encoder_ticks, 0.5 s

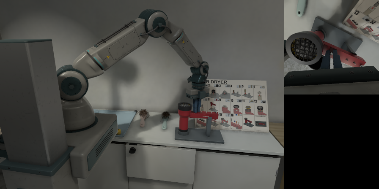R joints 57 53 10 80 -11 48 -76, 444 -471 154, 1 0 -100, 53 -85 0, 8. Torso joints 584. Base. Camera -568 -400 557, 93 20 -31, 21 -98 -2
2701,2649,2167,2961,1925,2592,1188,8,584,0,0,2048

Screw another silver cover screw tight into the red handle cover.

2587,2645,1985,2962,2115,2587,1812,0,584,0,0,2048
